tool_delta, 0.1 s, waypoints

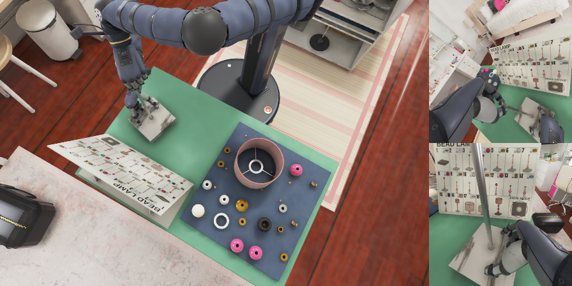R -271 1039 447, 44 81 -38, -64 -1 -77, 55, tips 20 0 125, 16 96 126, 6 43 73, -10 41 64, -21 39 58. L -253 775 435, 0 100 0, -29 0 96, 0, tips 15 -38 124, 16 -57 126, 6 -44 69, -9 -41 61, -21 -40 55. Base. Camera 1081, 0 95 30, 100 0 0

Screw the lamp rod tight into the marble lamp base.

R494497510501499501501t495498499i499499500m500500500r500500499l500500500 L502500500500500581500t502485494i503519492m500500497r499500496l500500498 B500500500
